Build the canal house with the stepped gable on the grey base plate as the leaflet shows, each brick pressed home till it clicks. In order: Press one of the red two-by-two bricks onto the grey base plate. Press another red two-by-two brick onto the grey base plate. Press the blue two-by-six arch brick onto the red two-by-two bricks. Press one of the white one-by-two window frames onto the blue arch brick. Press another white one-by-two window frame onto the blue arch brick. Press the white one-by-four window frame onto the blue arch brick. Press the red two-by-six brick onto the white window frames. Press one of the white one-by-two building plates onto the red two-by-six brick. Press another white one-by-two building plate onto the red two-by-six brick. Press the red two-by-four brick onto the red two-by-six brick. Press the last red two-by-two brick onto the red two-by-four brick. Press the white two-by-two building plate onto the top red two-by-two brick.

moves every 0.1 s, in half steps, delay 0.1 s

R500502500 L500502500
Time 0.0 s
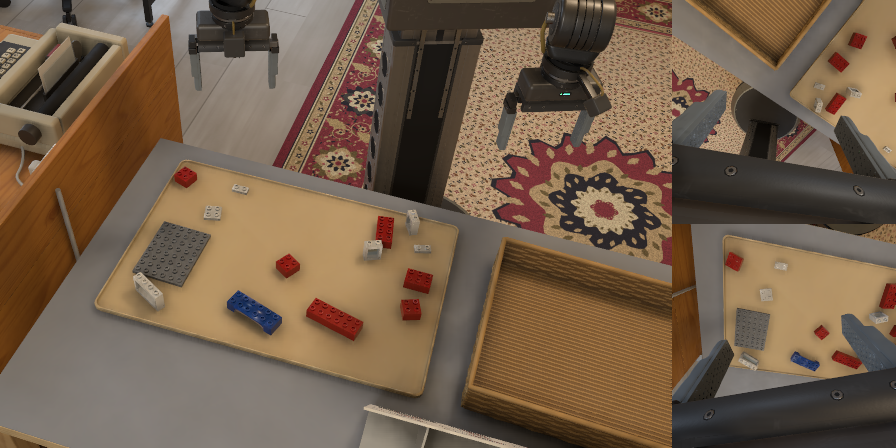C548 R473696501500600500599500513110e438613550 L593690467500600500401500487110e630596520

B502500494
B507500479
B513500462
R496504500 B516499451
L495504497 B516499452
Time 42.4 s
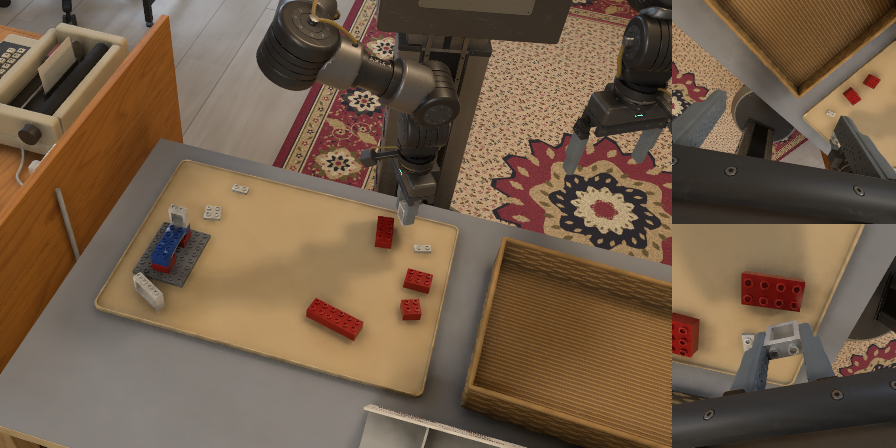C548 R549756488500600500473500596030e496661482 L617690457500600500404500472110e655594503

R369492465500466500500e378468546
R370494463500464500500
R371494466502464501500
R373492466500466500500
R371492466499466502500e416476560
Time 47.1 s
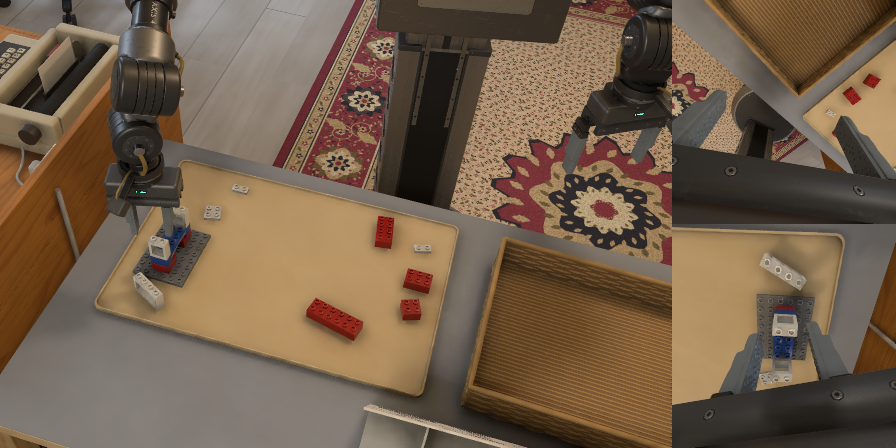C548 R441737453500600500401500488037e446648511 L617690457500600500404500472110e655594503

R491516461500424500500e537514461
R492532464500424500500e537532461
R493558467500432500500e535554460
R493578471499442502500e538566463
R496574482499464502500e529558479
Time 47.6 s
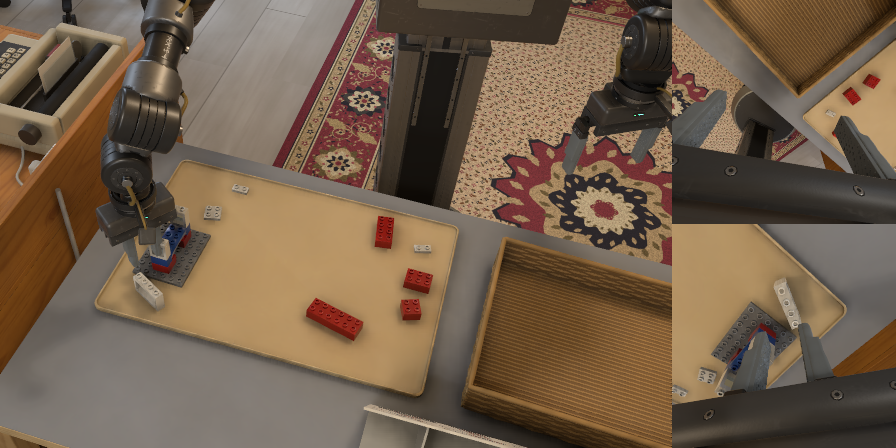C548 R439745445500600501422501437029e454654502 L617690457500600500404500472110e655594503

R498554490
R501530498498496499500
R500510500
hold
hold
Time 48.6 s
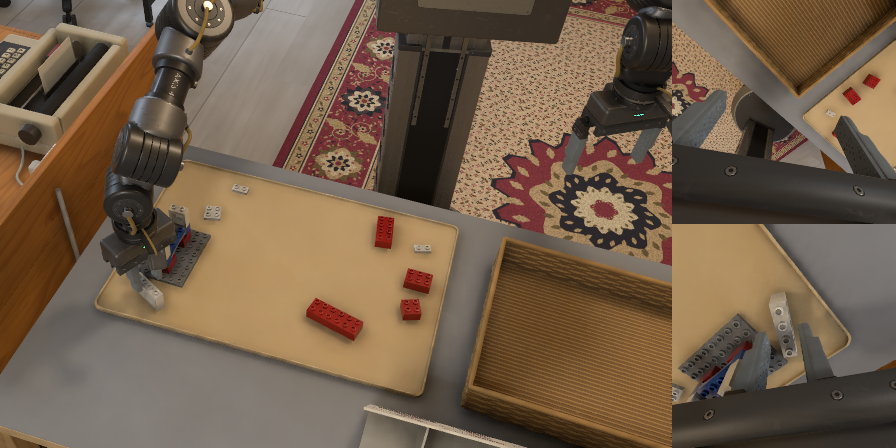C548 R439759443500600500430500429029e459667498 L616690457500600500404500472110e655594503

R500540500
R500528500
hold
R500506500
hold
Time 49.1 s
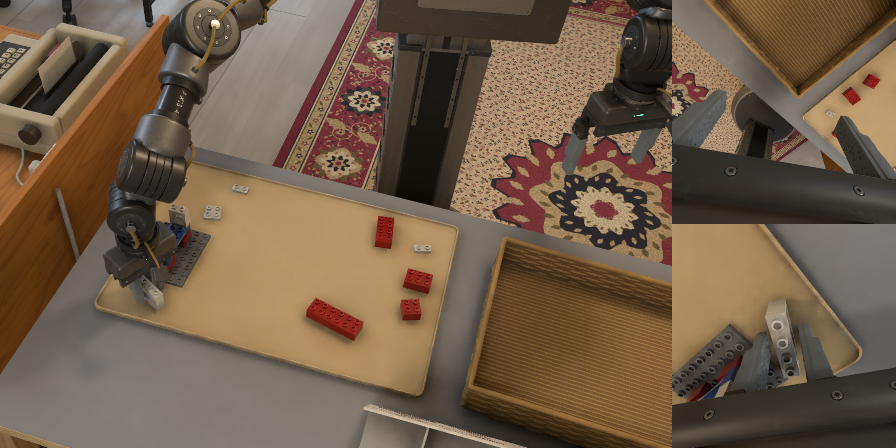C548 R439765444500600500430500429029e461672497 L616690457500600500404500472110e655594503

R501502498500500500477
hold
R500502500
hold
hold
hold
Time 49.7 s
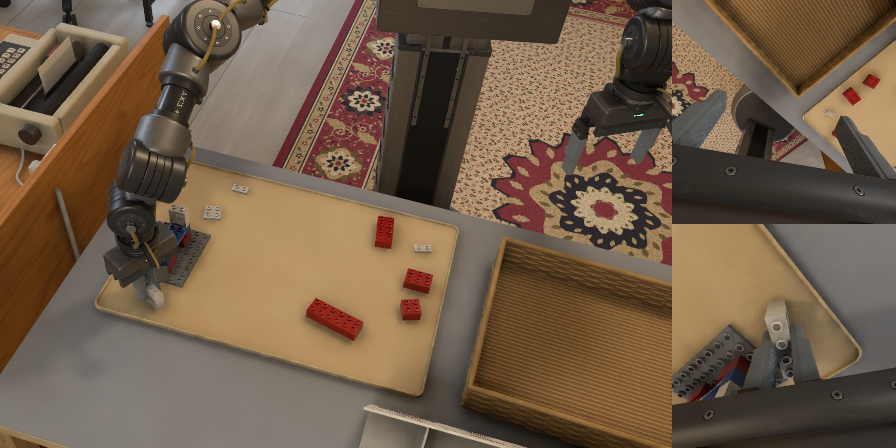C548 R439765444500600500430500429014e461672497 L616690457500600500404500472110e655594503

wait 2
R500484500
R501460503500504500500
R502426508500512500500
R508402520500524500500
R511390531500538500500
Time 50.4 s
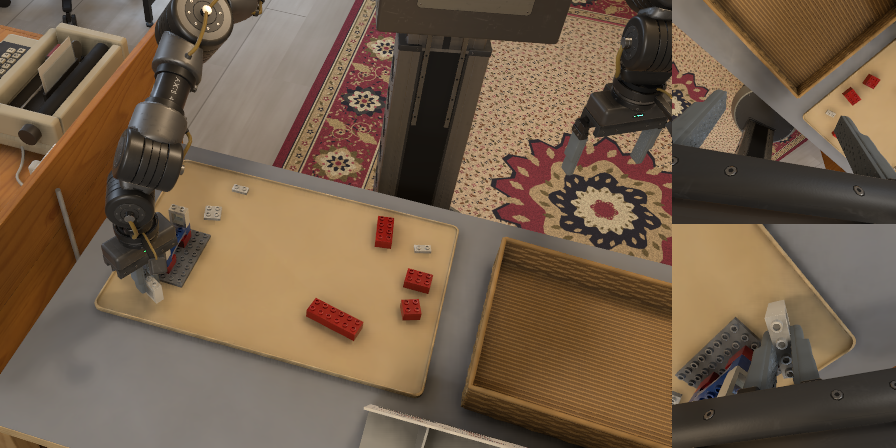C548 R439755444500600499426500433014e454661502 L616690457500600500404500472110e655594503

R514398542502550501500
R517432550503562499500e452452552
R518468555501572498500e453468554
R519494558501574498500e455482555
R520502560501574498500e462484550
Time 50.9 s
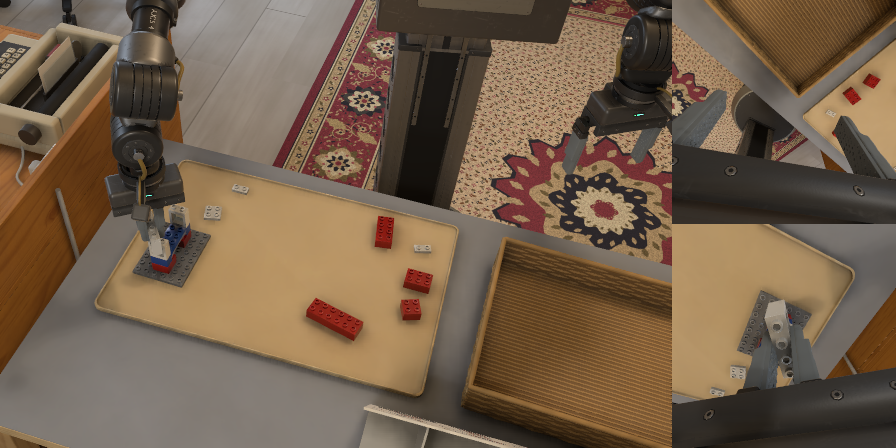C548 R443737456500600499403499476014e441651515 L617690457500600500404500472110e655594503

R519508558501570498500
R518514551501564498500
R513524534500546500500
R508530520500528500500
R502524508
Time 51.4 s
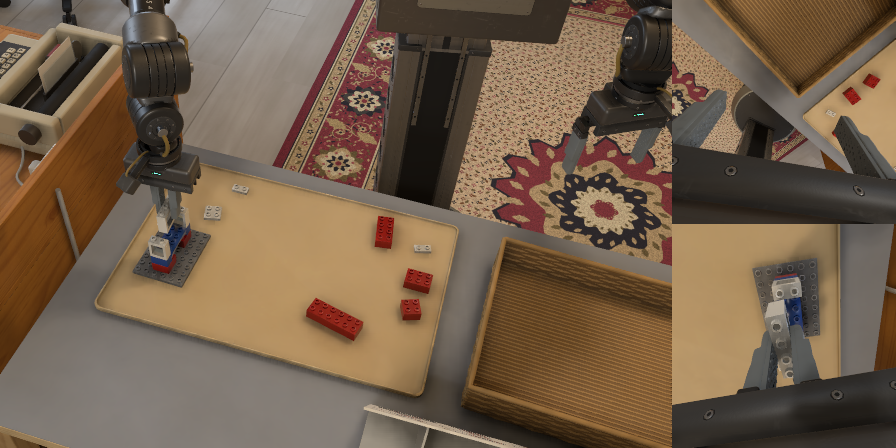C548 R447740467500600500404500527014e435653524 L616690457500600500404500472110e655594503

hold
hold
hold
R500508500
R501514498502502501500
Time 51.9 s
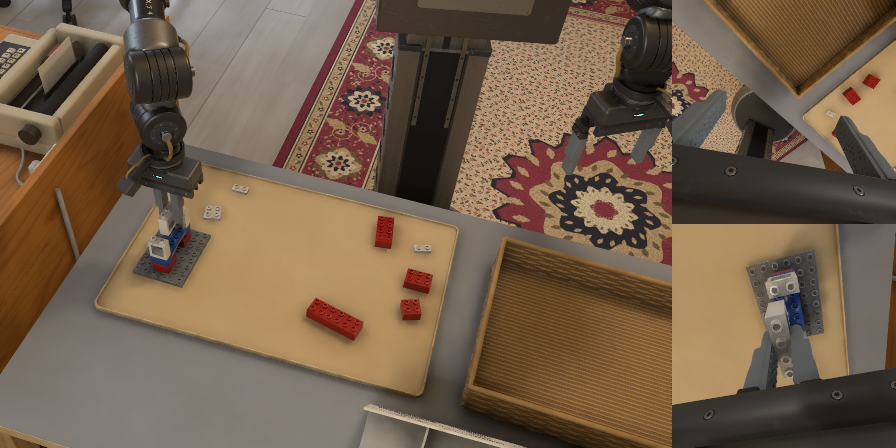C548 R447742468500600499404500529014e435653524 L617690457500600500404500472110e655594503

R501516498
R501512498
R500510500
hold
R500504500
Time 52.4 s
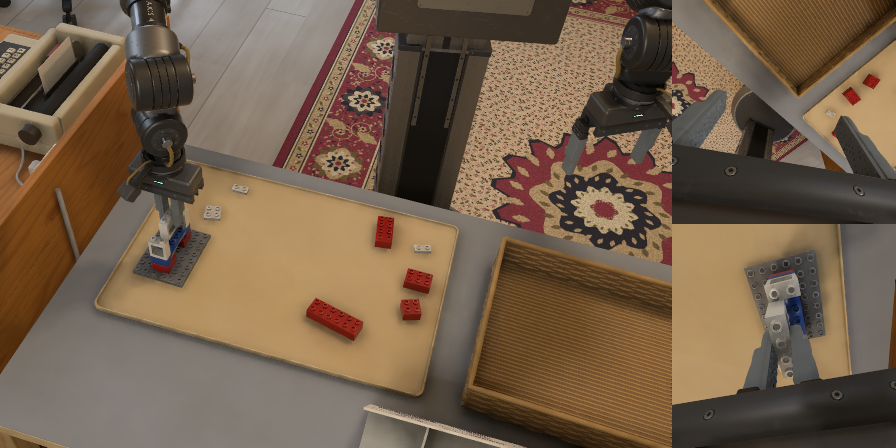C548 R447745468499600500405499530014e436655523 L616690457500600500404500472110e655594503

R500504500
hold
hold
hold
R502512501
R500524500
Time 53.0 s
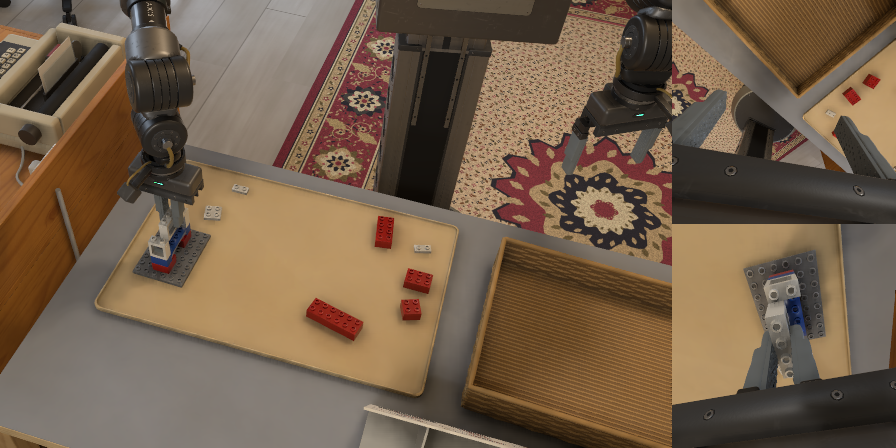C548 R447745468499600500405499530014e436655523 L616690457500600500404500472110e655594503

R500530500
R500530500
R500526500
R500520500
R499514502
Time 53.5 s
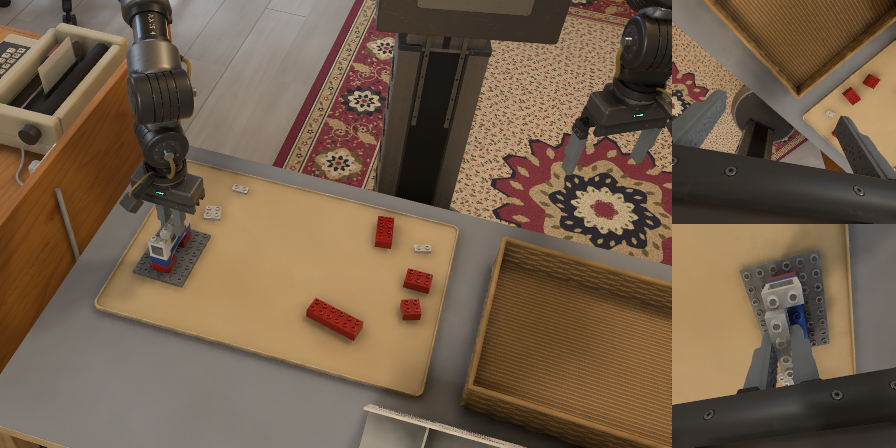C548 R447752468499600500405499530014e436658521 L616690457500600500404500472110e655594503

R500512500
R500512500
R500514500
R500520500
R498522499
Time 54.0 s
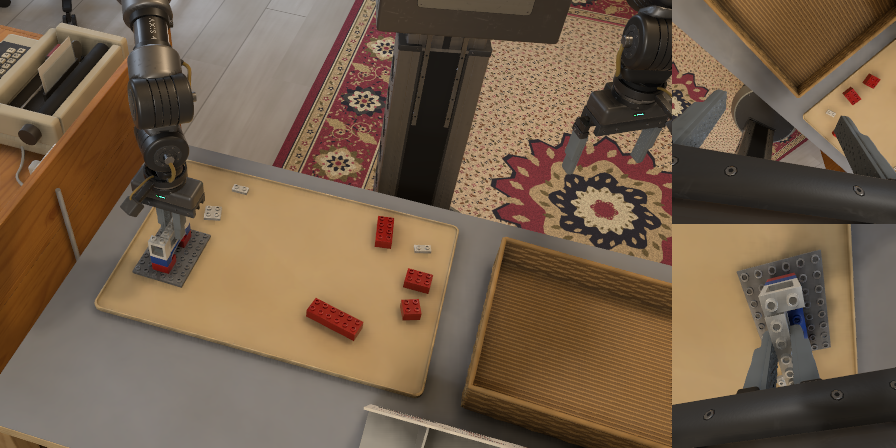C548 R447754468499600500405499530014e436659521 L617690457500600500404500472110e655594503

R497518501501500498500
hold
hold
hold
R500510500
R500502500501500498514
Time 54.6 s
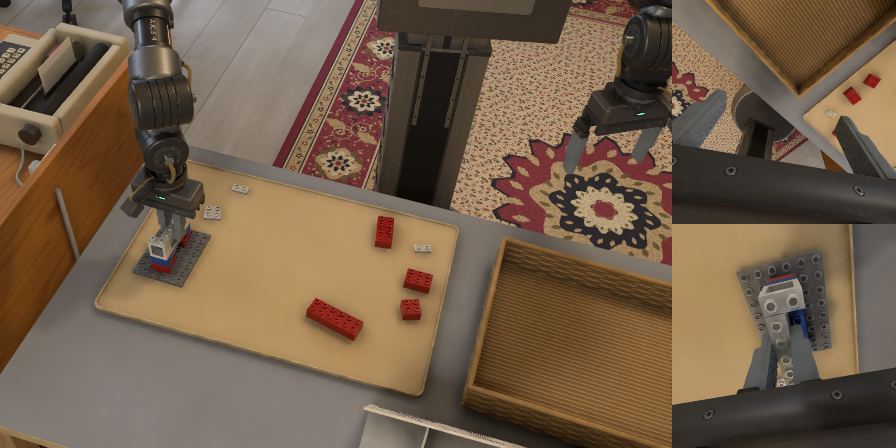C548 R447754468499600500405499530014e436660521 L617690457500600500404500472110e655594503

hold
hold
hold
R502496501500500500517
R502480501
